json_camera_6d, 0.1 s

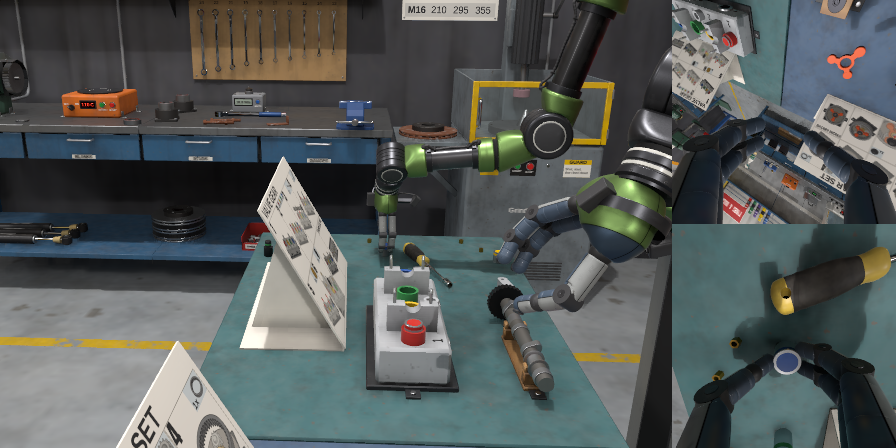R 121 49 1615, -1 95 31, 8 31 -95, 21, tips 0 -18 145, 12 20 146, -12 20 146. L 191 56 657, -60 56 56, -4 69 -72, 42, tips 0 30 145, 12 -29 147, -12 -29 147. Base. Camera 585, 1 -95 -32
{"right": {"position": [0.121, 0.049, 1.615], "rotation": [0.997, -0.017, 0.078, 0.079, 0.313, -0.946], "gripper": 0.021, "thumb": [0.000, -0.018, 0.145], "index": [0.012, 0.020, 0.146], "middle": [-0.012, 0.020, 0.146]}, "left": {"position": [0.191, 0.056, 0.657], "rotation": [0.796, 0.459, 0.395, -0.037, 0.688, -0.725], "gripper": 0.042, "thumb": [0.000, 0.030, 0.145], "index": [0.012, -0.029, 0.147], "middle": [-0.012, -0.029, 0.147]}, "base": [0.000, 0.000, 0.000]}

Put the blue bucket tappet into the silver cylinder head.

{"right": {"position": [0.121, 0.044, 1.608], "rotation": [0.996, -0.020, 0.086, 0.088, 0.313, -0.946], "gripper": 0.006, "thumb": [0.000, -0.003, 0.139], "index": [0.012, 0.008, 0.142], "middle": [-0.012, 0.008, 0.142]}, "left": {"position": [0.191, 0.056, 0.657], "rotation": [0.796, 0.459, 0.394, -0.037, 0.688, -0.725], "gripper": 0.042, "thumb": [0.000, 0.031, 0.145], "index": [0.012, -0.029, 0.147], "middle": [-0.012, -0.029, 0.147]}, "base": [0.000, 0.000, 0.000]}
